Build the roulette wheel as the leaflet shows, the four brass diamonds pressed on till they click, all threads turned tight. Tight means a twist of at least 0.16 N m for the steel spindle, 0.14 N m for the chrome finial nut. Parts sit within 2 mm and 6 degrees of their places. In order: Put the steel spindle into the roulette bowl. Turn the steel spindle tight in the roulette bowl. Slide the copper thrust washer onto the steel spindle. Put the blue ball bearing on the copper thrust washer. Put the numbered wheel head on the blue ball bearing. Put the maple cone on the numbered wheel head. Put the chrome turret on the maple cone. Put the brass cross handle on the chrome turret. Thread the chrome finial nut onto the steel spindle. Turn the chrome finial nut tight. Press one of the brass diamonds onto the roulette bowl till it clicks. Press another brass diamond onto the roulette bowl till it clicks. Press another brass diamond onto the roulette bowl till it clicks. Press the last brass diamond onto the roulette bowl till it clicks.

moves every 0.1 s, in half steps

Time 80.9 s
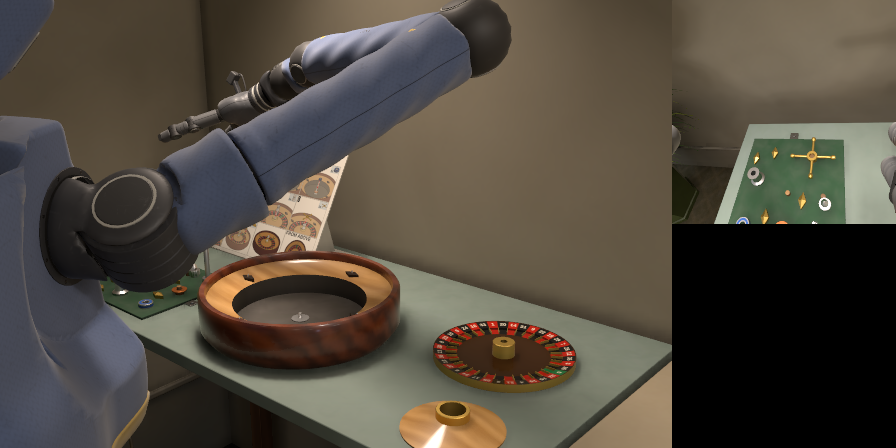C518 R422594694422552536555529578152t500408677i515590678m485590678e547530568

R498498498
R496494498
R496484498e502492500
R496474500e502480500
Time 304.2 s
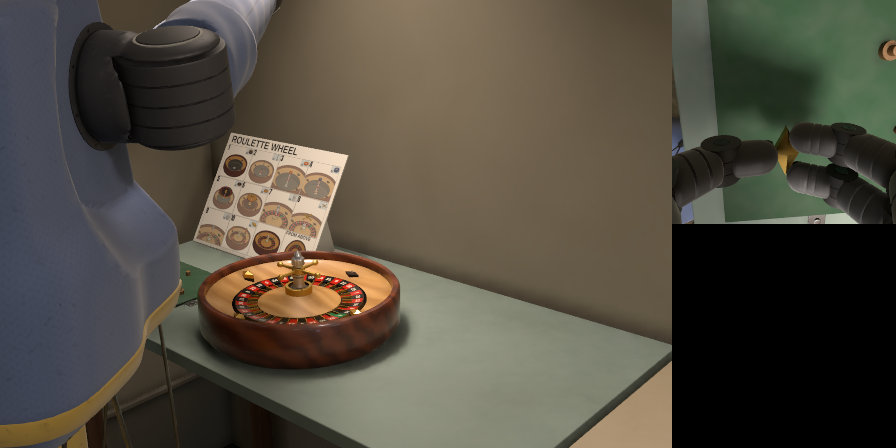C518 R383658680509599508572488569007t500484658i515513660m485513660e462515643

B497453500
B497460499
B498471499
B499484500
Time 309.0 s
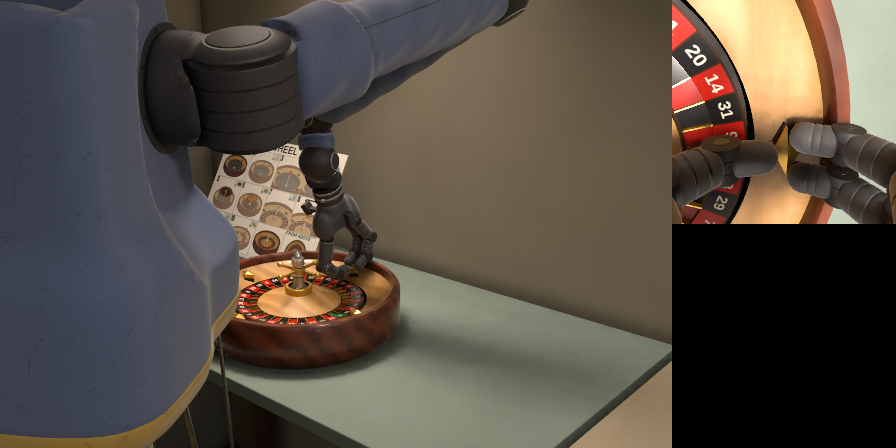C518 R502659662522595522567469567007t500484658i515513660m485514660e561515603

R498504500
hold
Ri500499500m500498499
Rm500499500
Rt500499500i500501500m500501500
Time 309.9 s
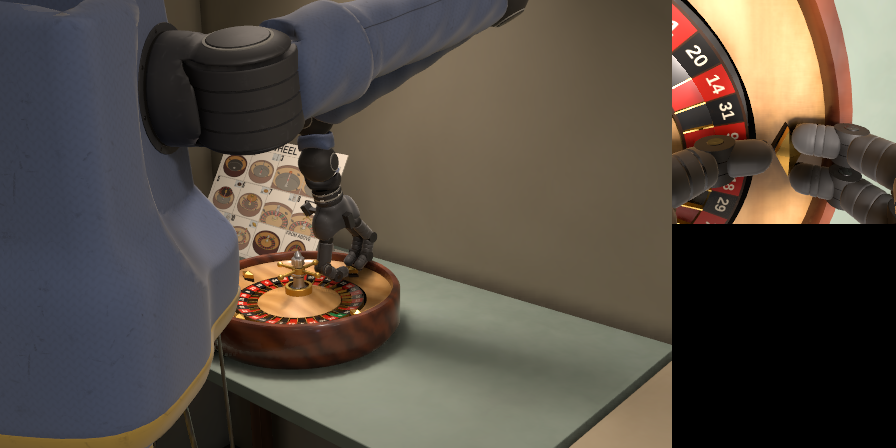C518 R502660662522595523567468567013t500480658i515515658m485515659e561515603

Ri500508502m500507501
Ri500508502m500507502
Ri500508503m500506502
Rm500506502
Ri500507503
Rm500505502
Ri500507503
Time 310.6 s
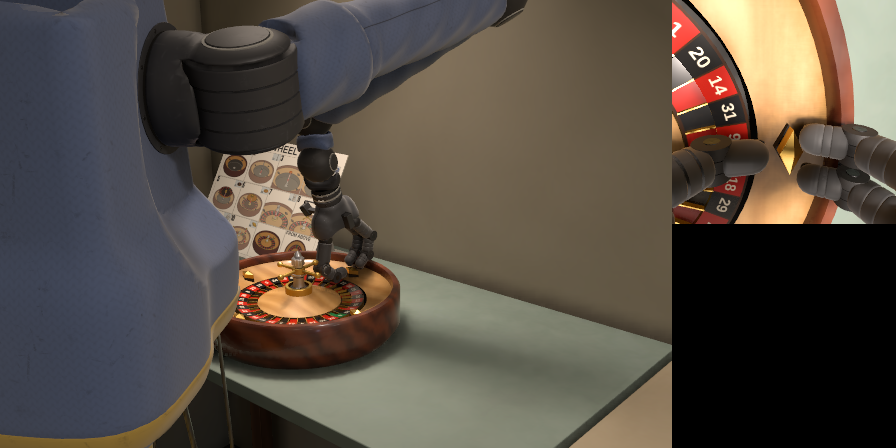C518 R502660662522595523567468567019t500478658i515520659m485520659e561515603

Ri500506504m500504503
R502496500500500500500t500495501i500512504m500510503
R502480500502502498500t500492500i500517503m500515502
R504464502505506495500i500517502m500514501
R513464512505508493500i500510501m500505500
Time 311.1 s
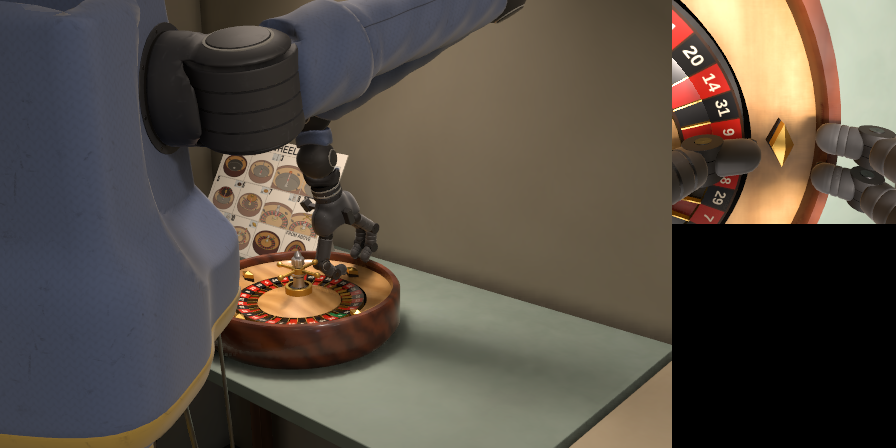C518 R502657663524594524567466566035t500473659i515531662m485530661e560512603

R520476521505508493500t500498500i500498499m500497499
R524492521505506493500i500493498
R520502517505504495500i500492498m500496499
R511510509
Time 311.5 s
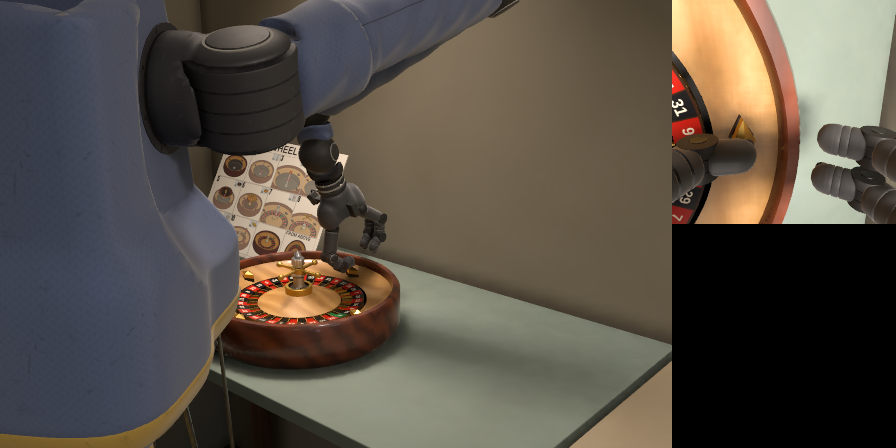C518 R508654667530592527569460560038t500470659i515531660m485530661e559511604

R502514502
R498518500
R498524502t500499502m500499500
R500528502502500498500
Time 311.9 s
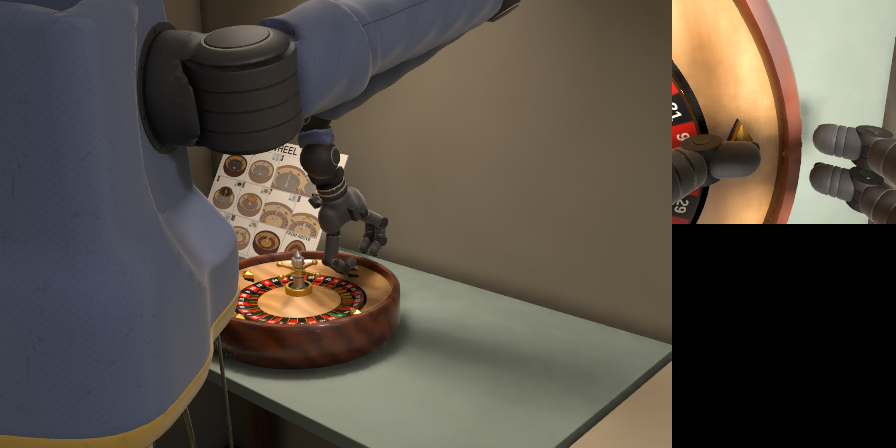C518 R508656667530592526569460561033t500473654i515529660m485529660e559513604

R501530504t500495506
R503530504t500493509
R505528507t500490511
Rt500488513
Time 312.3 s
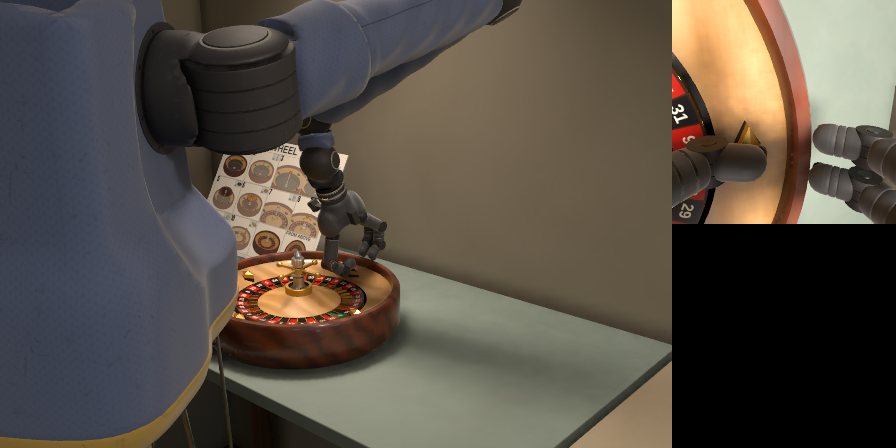C518 R507658667529592526569461561029t500477650i515529660m485529660e560515604

R507526507t500486515
Rt500484516
Rt500482517
R507522507t500474516i500505500m500505500
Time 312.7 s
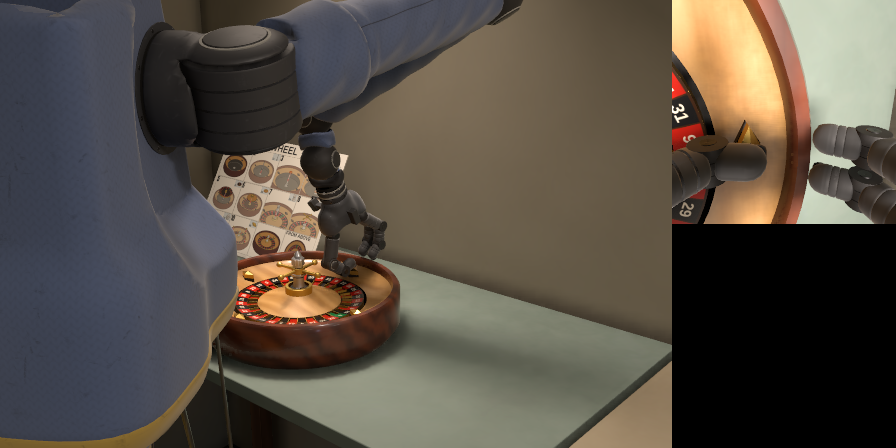C518 R507657667528592526569461561029t500477651i515529660m485529660e560515604

R507502507t500465520i500512509m500512509
R505478505t500460519e494482501
R500456498t500462515e497468496
R494440485504502497500t500468507e504462486
